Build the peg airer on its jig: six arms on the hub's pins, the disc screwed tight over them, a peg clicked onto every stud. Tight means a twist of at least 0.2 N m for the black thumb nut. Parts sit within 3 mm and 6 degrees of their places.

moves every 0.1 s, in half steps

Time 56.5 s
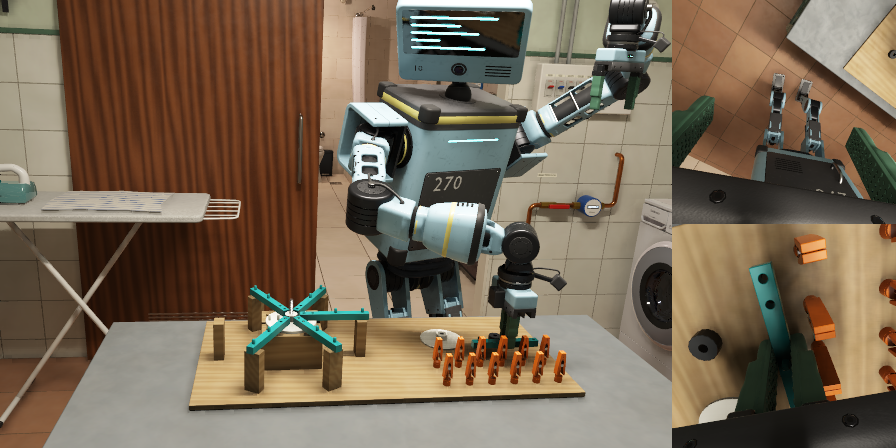C516 R590635515500600500512500401013e519573543 L659520586501600499411500454110e694502644

R487444499e484468494
R473448499
R448452498
R424458496
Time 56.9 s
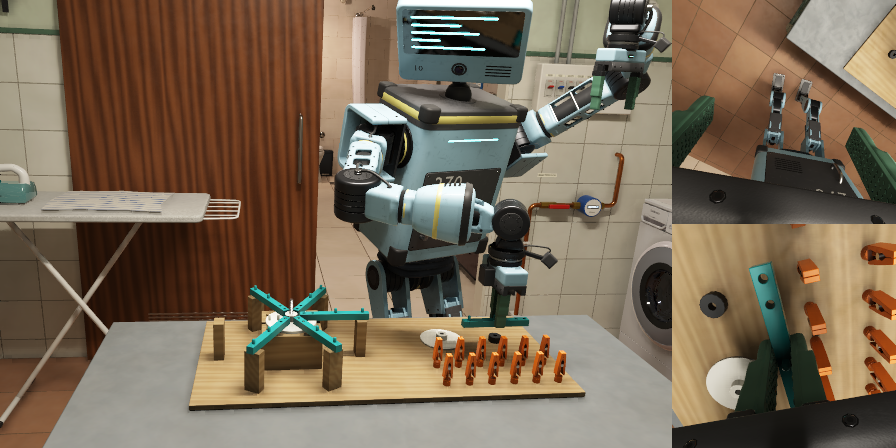C516 R581624515499600500512500401013e512566542 L659520586500600499411500454110e694502644

R407460494
R397462495
R393466496
R391466495
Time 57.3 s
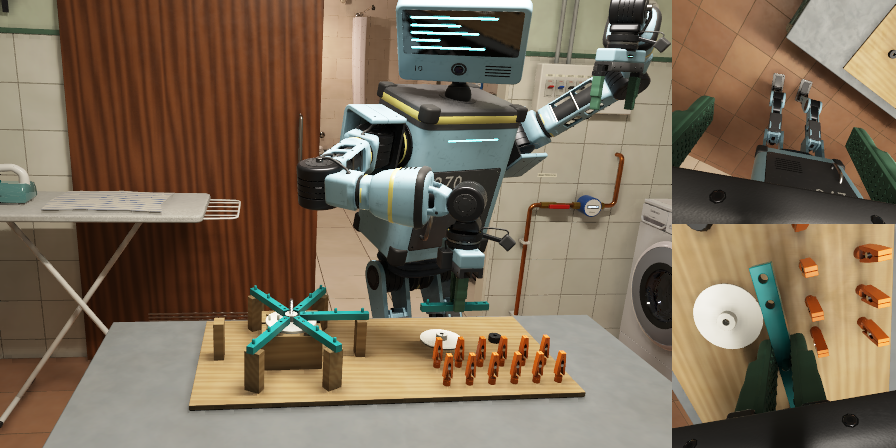C516 R559616514500600500512500401013e493562547 L659520586500600499411500454110e694502644

R393468496
R393468494
R393472496
R391472495
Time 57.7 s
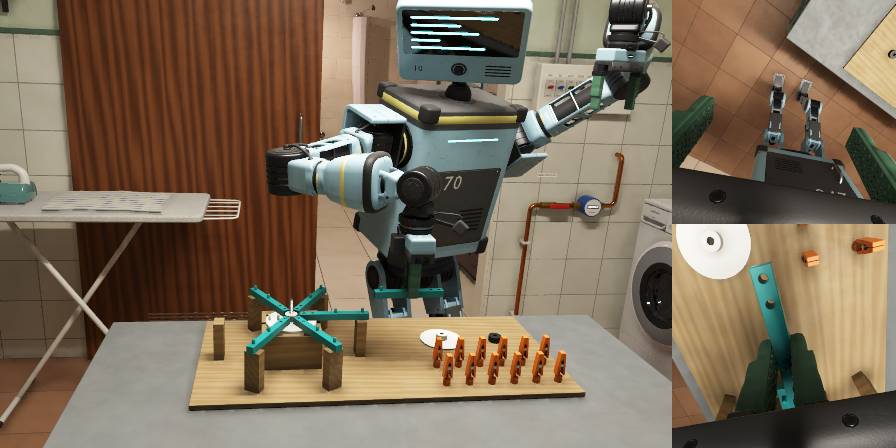C516 R536609513500600500512500401013e476558557 L659520586500600499411500454110e694502644

R393474494500502500500
R393476496
R393480496
R393482494
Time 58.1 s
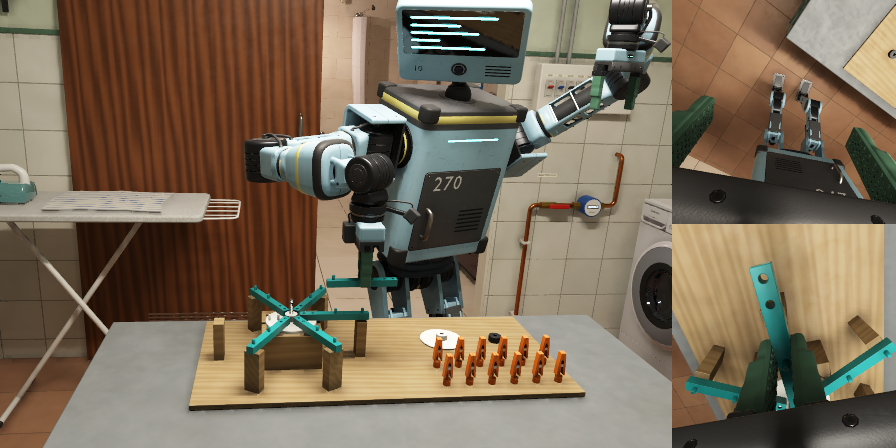C516 R512604512500600500511500401013e463554568 L659520586500600499411500454110e694502644

R393486494
R393490494
R393494496501502502500
R395500496
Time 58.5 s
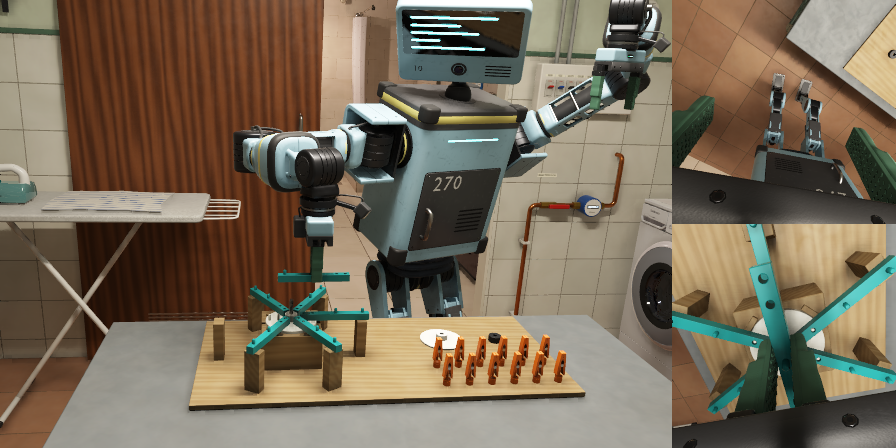C516 R489602511500600500510500400013e455551578 L659520586500600499411500454110e694502644

R393508494
R393516494
R401526496
R416536496e490504515
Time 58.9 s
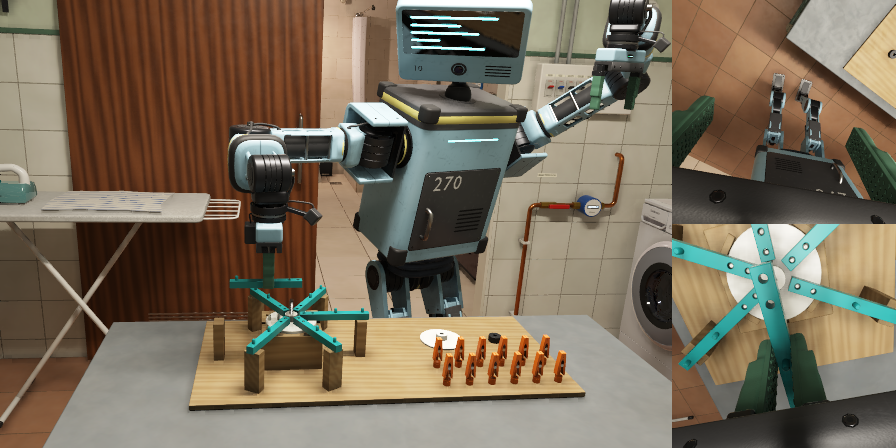C516 R467607510500600501510501400013e451549585 L659520586501600499411500454110e694502644

R441546496
R464552497
R484544500
R494532502
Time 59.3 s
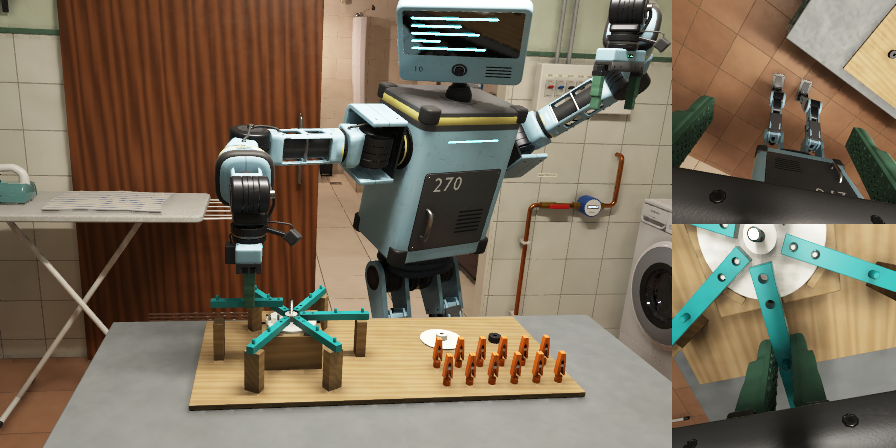C516 R460617510499600500510500400013e451551586 L659520586501600499411500454110e694503644

R500516500
hold
hold
hold
R502504499
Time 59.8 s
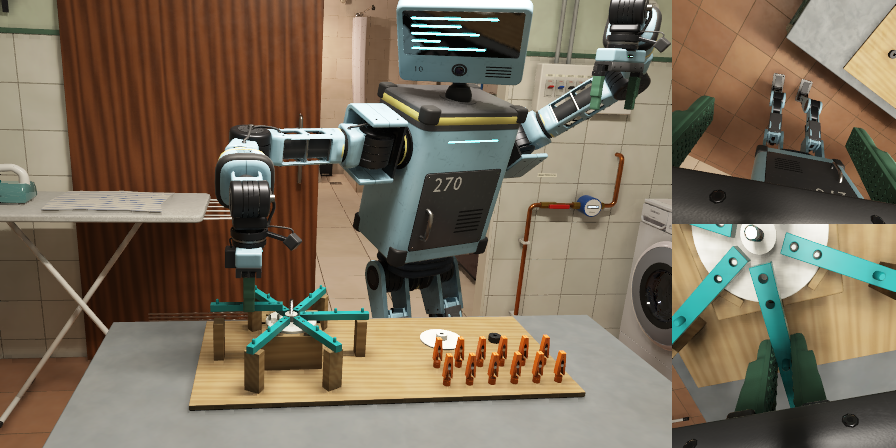C516 R460618510499600500510500400013e451551585 L659520586501600499411500454110e694503644

R501510498
R499514498
R500514500
R500514500
